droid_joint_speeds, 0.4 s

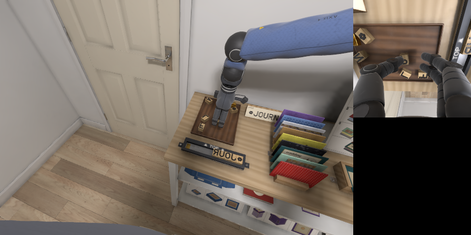R joints 106 11 -115 103 -65 9 0, 709 75 72, 3 0 -100, -100 -1 -3, 41, tips 0 -32 176, 15 31 178, -15 31 178. Torso joints 669. Base. Camera 129 31 664, 61 29 -73, 43 -90 0

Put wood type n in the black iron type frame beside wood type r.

[-0.01, -0.20, -0.15, -0.65, 0.10, 0.18, -0.83, 0.73, 0.000, 0.000, 0.000, 0.000, 0.000, 0.000, 0.000, 0.000, 0.000, 0.000, 0.000, 0.000, 0.000]
